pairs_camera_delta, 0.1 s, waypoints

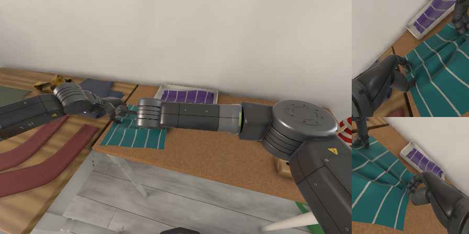R -46 44 561, 4 67 74, 22 -73 65, 0, tips 18 51 117, 23 69 124, 6 63 123, -10 41 57, -22 41 51. L -237 9 603, 4 67 74, -33 71 -62, 40, tips 16 -32 122, 23 -95 127, 6 -79 124, -10 -40 63, -21 -39 57. Base. Head 12 36. Camera 453, -4 -68 -73

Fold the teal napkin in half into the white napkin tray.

R: position x=+0 y=+5 z=+2 rotation rx=-0.6 ry=+0.1 rz=-0.1 thumb thumb_x=+0 thumb_y=+7 thumb_z=-3 index index_x=-1 index_y=-9 index_z=-2 middle middle_x=+0 middle_y=-7 middle_z=-2 ring ring_x=+1 ring_y=-1 ring_z=+0 little little_x=+1 little_y=+0 little_z=+0 | L: position x=+0 y=+4 z=+2 rotation rx=-0.6 ry=-0.2 rz=+0.1 grip=-19 thumb thumb_x=+1 thumb_y=-10 thumb_z=-4 index index_x=-1 index_y=+15 index_z=-1 middle middle_x=+0 middle_y=+8 middle_z=-2 ring ring_x=+0 ring_y=+0 ring_z=-2 little little_x=+1 little_y=+0 little_z=-1 | base forward=-1 left=+0 turn_left=+0.0 | head pan=-0.1 tilt=+0.0
